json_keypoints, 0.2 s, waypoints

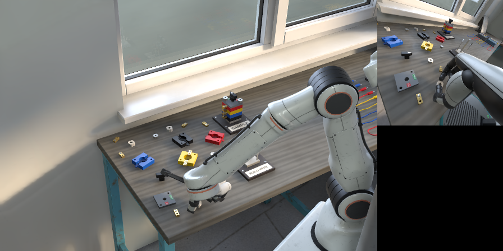R 475 176 13, 24 2 -97, 25 -97 4, 5, tips 25 46 155, 25 84 157, 9 62 91, -14 58 81, -31 59 73. Base. Camera -245 1021 1128, 54 -60 -59, -74 -67 0
{"arm": {"points": [446.2, 173.2, 129.6, 472.0, 188.5, 12.7, 478.3, 163.8, 13.6], "thumb": [24.6, 46.2, 155.2], "index": [25.3, 83.9, 157.1], "middle": [8.9, 62.0, 90.9], "ring": [-14.2, 58.3, 80.7], "little": [-30.7, 58.6, 72.8]}, "base": [0.0, 0.0, 0.000]}

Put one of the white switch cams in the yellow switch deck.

{"arm": {"points": [463.4, 161.3, 147.9, 490.5, 172.1, 31.1, 494.3, 152.5, 31.9], "thumb": [25.4, 56.6, 150.8], "index": [27.3, 74.6, 152.8], "middle": [8.9, 63.4, 89.4], "ring": [-14.8, 60.1, 79.6], "little": [-30.2, 58.6, 72.5]}}
